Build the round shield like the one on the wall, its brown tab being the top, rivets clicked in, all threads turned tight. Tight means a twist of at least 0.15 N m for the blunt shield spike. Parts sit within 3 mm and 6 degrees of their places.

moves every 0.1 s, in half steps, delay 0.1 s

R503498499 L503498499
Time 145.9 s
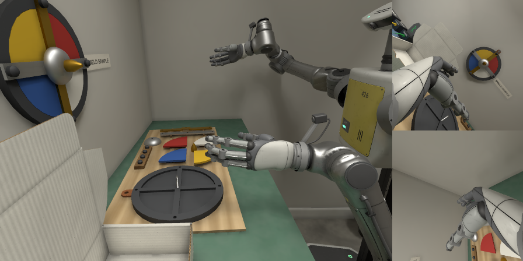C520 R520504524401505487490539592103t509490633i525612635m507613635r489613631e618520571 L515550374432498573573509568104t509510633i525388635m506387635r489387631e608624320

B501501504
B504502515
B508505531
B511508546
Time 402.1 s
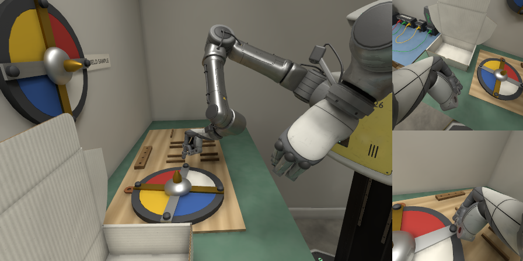C520 R483591440453588492442476578000t522547587i519550634m506547580r489544572e523493479 L535552345490580559576468557000t522452587i519448635m506453580r489457572e612507260

R485434567i500502501e550480600
R477446577i500501500e553496608
R474452580e555508608
R477452577e556518600
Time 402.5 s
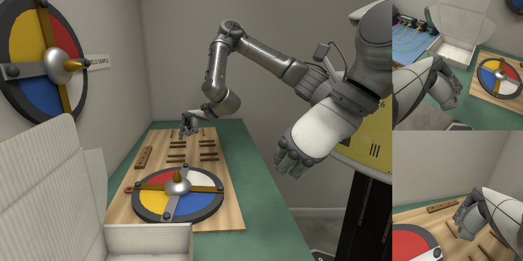C520 R480578453453588492442476578000t522548587i519552634m506547580r489544572e534486498 L536552345490580559576468557000t522452587i519448635m506453580r489457572e612506260

R482454570i500499500
R485460560i500498500
R486468546i500499500
R493482527i500501500
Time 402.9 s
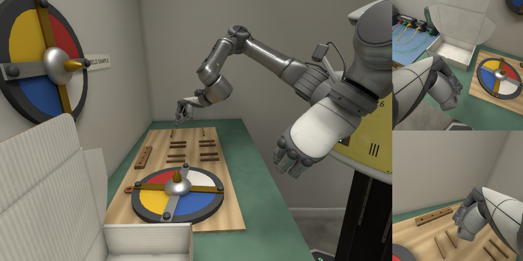C520 R476569467453588492442477578000t522548587i519550634m506547580r489544572e546489517 L536551346490580559576468557000t522452587i519448635m506453580r489457572e612506260

hold
hold
Ri499502501
Ri499502501
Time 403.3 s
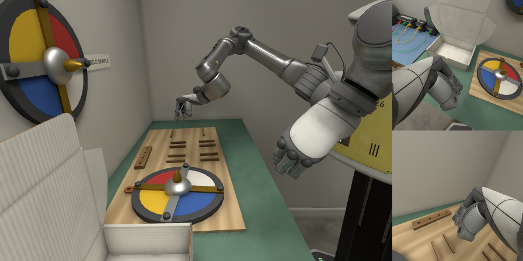C520 R475568469453588492442476578000t522547587i519549634m506547580r489544572e549490521 L536552346490580559576468557000t522452587i519448635m506453580r489457572e612506260

hold
R503498499
hold
hold
hold
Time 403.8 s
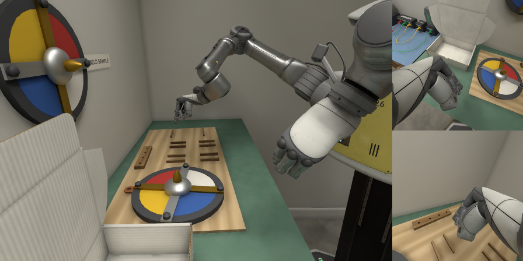C520 R475568469453588492442476578000t522547587i519551634m506547580r489544572e549490520 L536552346490580559576468557000t522452587i519448635m506453580r489457572e612506260

hold
hold
hold
hold
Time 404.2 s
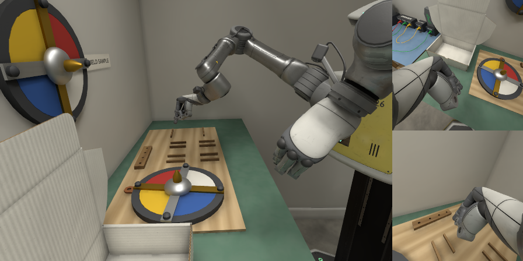C520 R475568469453588492442476578000t522547587i519550634m506547580r489544572e549490520 L536552346490580559576468557000t522452587i519448635m506453580r489457572e612506260

hold
hold
hold
hold
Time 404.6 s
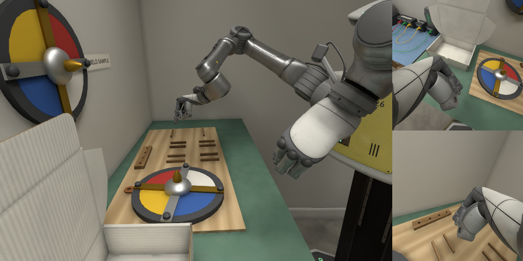C520 R475568469453588492442476578000t522547587i519550634m506547580r489544572e549490520 L536552346490580559576468557000t522452587i519448635m506453580r489457572e612506260

done
